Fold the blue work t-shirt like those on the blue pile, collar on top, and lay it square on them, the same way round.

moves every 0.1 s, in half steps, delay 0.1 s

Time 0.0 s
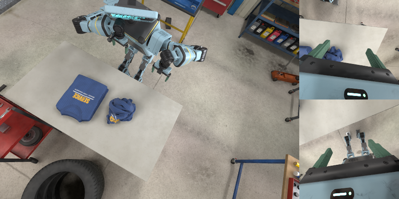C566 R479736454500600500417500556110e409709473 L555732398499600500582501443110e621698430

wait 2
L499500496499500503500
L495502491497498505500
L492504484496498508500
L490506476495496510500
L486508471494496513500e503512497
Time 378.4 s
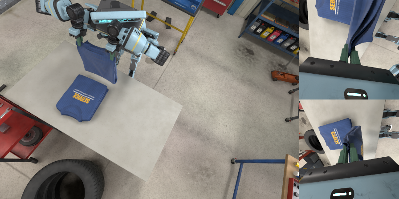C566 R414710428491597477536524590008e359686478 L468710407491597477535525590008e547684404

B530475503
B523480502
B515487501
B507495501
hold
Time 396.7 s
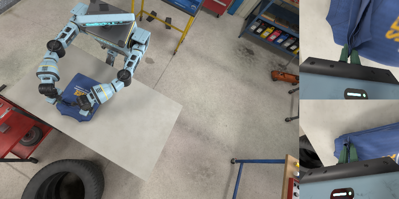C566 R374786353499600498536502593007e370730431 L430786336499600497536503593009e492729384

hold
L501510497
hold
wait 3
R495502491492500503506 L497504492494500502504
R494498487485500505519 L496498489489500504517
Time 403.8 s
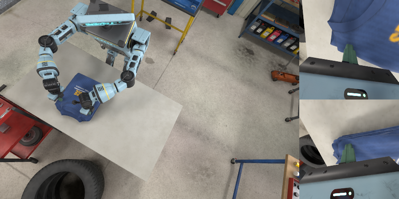C566 R374786356495599486536515592000e356729438 L429787335494599487536515592000e498728383

R497504491 L497502492
R497504492 L497502492
hold
hold
hold
R498504494498500501500 L499502496497500499500
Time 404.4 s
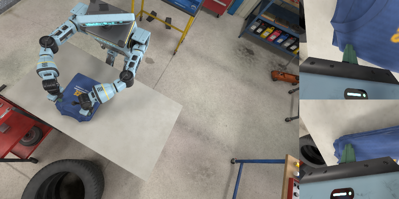C566 R374786355495599487536514592000e357729437 L428787334494599487536514592000e497728383

R497504492 L497502492
R495504491496500501500 L497502492496500501500
R495504491 L497502492
R497504492496500501500 L497502492
R497504492 L496502493498500501500
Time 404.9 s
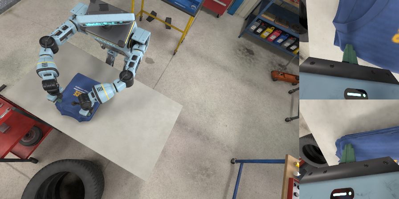C566 R373786354494599484536517592000e357729437 L428787333494599485535517592000e496728383

R496504493 L497502492496500501500
R497504491496500501500 L499502490496500501500
R497504491 L497502491496500501500
R496504493497500503500 L497502492
R498504494
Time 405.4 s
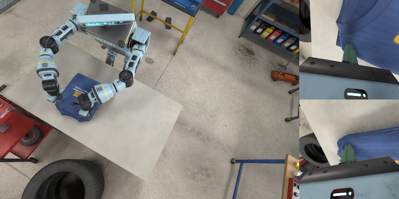C566 R372786352493598482535519591000e358729437 L427787331493598482535519591000e496728383

hold
hold
hold
R497482499 L499480498498500501500
R497460499498500501500 L499458498
R499448498496500501500 L499446498496500501500
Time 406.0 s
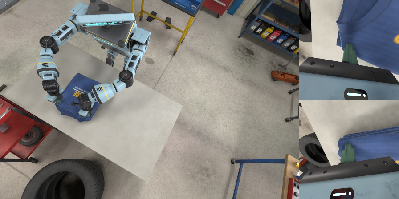C566 R372785352493598482535520591000e358728437 L427785331493598481535520591000e496728383

R501448504496500501523e492466507 L500450506496500501523
R510452528 L511452528e537464496
R517458558498500501540 L524458553499500503540e563460492
R520462571498500501531 L533460567
R522460573498500501539 L532462571498500501535
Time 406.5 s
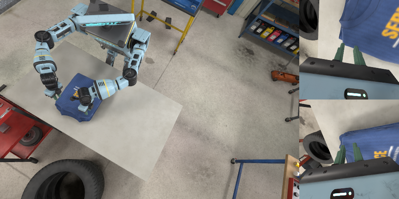C566 R374772358492597479535523591031e351720442 L430772336492597479535523591035e504719382

R522460571498500501500 L531460568
R522464571498500501517 L531464568500500500516
R521480575 L534480571
R521496582502500499507 L537496574502500499507
R521502582 L538504576
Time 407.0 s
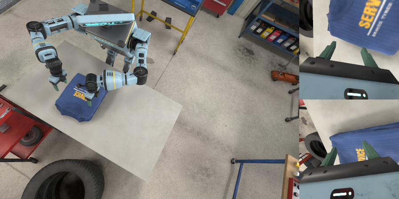C566 R380763377491597476535525590076e340714453 L439763354491597477535525590076e520712382

R521504582502500499507 L536504576502500499507
R521504582e474492536 L538504576504500499500
R521504582504500499506e477490533 L538504576504500499506e539494508
R521504582 L538504576e535488509
R521504582502500499507 L538506576502500499507
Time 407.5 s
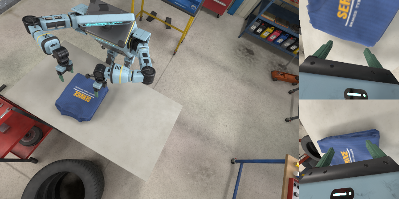C566 R385764399491597478535524591096e332713463 L450764374492597478535524591096e532711384

R521504582502500499500 L538506576504500499500
R523504581504500499507 L536504576504500499507
R522504579 L536504576
R519504574e492494520 L536504570502500499500
R511504547e492492515 L523502543
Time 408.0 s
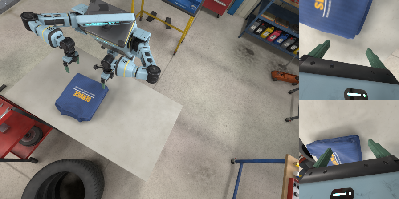C566 R391765421492597479535522591110e328712470 L460765395492597479535523591110e540710386

R504502518 L507500515
L500500500
hold
hold
hold
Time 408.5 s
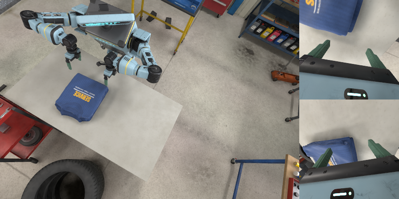C566 R392766427492598480535522591110e327711472 L463766400492598479535522591110e541710387

R502500499
hold
R502500499
hold
hold
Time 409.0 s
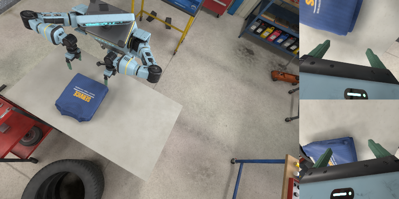C566 R393766427492598480535522591110e327711472 L463766400492598479535522591110e541710387

hold
R498508475506500498485 L481508475506500498485e488500496
R499514452511500496471 L463516447511500496471
R499518439515500495500 L457520434515500495500
R499518439515500493475 L457520436515500495472
R497518442513500494500 L458518438513502496500
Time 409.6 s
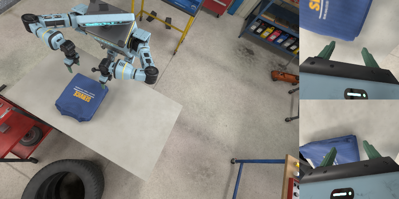C566 R393769415496599489536511593067e331714465 L454769388496599490535511593067e534713384

R498518444513500494485 L458518438511502496485
R500518443513500496500 L457518436511500496500
R499518446511500496500 L461518439511500494500e447510493
R499520466508500497500 L475520464508500497500
R500522487 L490522489
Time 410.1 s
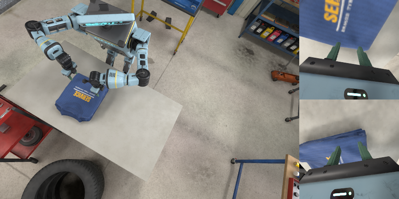C566 R392773402500600500536500593052e336717457 L445774374500600500536500593052e523716382

R500524500 L500524500
R501524502 L501524502
R500526500 L500526500
R500526500 L500526500
R500524500 L502526499
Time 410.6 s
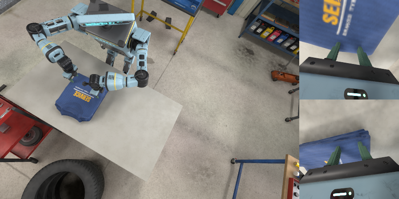C566 R392780402500600500536500593052e336721455 L444780374500600500536500593052e522720381

R500524500 L500524500499500498500
R500526500e498508501 L500524500
R500524500e498506501 L500524500
R500514500e500500500 L500516500
L500506500
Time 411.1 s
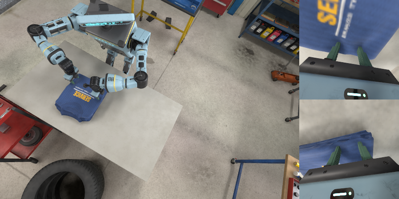C566 R392786402500600500536500593052e336724455 L444786374500600500536500593052e521723381

hold
hold
hold
hold
R500486500 L500484500
R500468500 L500466500
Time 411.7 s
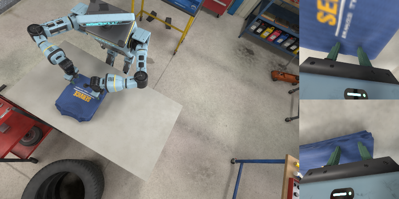C566 R392786402500600500536500593052e336723455 L444786374500600500536500593052e521723381

R500458500 L500458500
R500458500 L500458500
R500456500 L500456500
R499460504498500501515 L501458504501500502515
R499468523494500502500 L517468526495500504500e525476504
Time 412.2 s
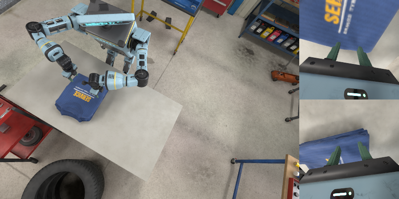C566 R392775402500600500536500593052e337719455 L444775374500600500536500593052e521719381

R501478546489500504528 L534478550489500504524e543474509
R503482558487500504500 L543482564487500504500
R503482560487500504515 L543482564487500504514
R501484559487500506500 L544482561487500504500
R500482557487500506515 L542482562487500504515
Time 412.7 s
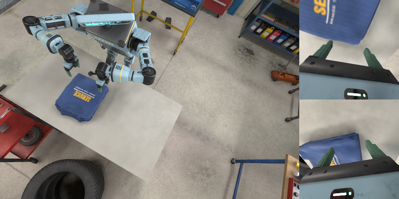C566 R393769415496599489536511593096e331715463 L454769387496599489536512593095e532713384

R501482559487500504500 L543482564487500504500
R501484554487500504500e486480532 L541484560489500504500e530482515
R501490534 L525490536e522482509
L508498512e508490504
hold
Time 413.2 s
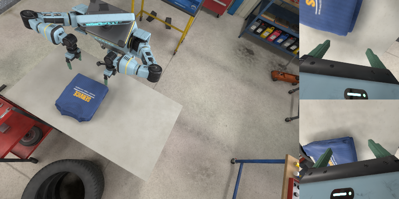C566 R393765427492598479535522591110e327711472 L463766400492598479535522591110e541709387

R499502498
L500500500500500500500
hold
L500500500 B497500500
B489500500
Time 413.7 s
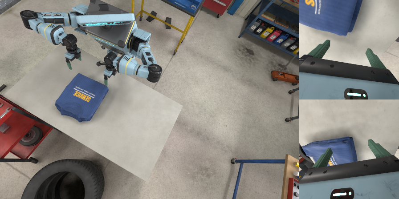C566 R393766427493598480535522591110e327711472 L463766400492598480535522591110e541708387

B477500500
B465500500
B454500500
B445500500
B439500500
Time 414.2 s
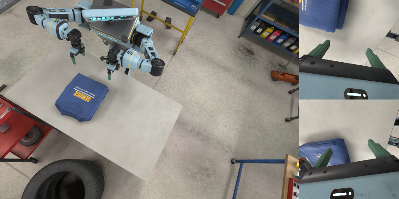C566 R399766443493598480535521591110e332711485 L469766416492598480535521591110e546708400

B436500500
B434500500
B435500501
B438500501
B444500500
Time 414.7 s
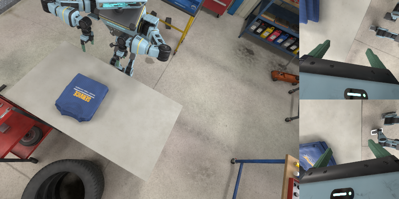C566 R412766475493598480535522591110e345711517 L482766449492598480535522591110e559708432

B452500500
B461500500
B472500500
B484500500
hold
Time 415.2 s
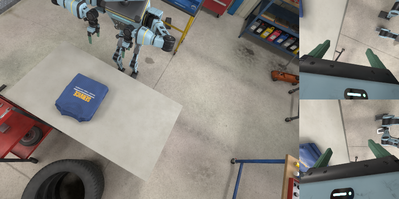C566 R420765496492598479535522591110e353711539 L490766469492598479535522591110e567708455

hold
hold
hold
hold
hold
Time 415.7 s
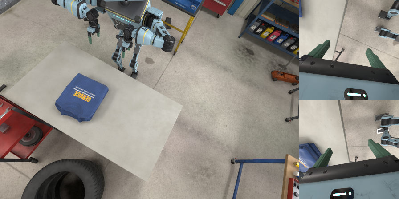C566 R419766496493598480535522591110e354711540 L490766469492598480535522591110e568708456

hold
hold
hold
hold
hold
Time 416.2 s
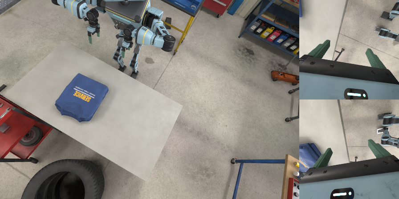C566 R420766496493598480535522591110e354711540 L490766469492598480535522591110e568708456

hold
hold
hold
hold
hold
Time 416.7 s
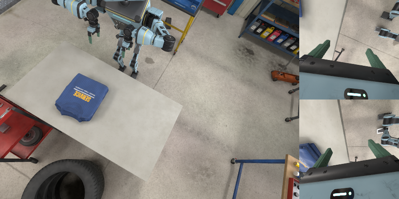C566 R420766496493598480535522591110e354711540 L490766469492598480535522591110e568708456

done
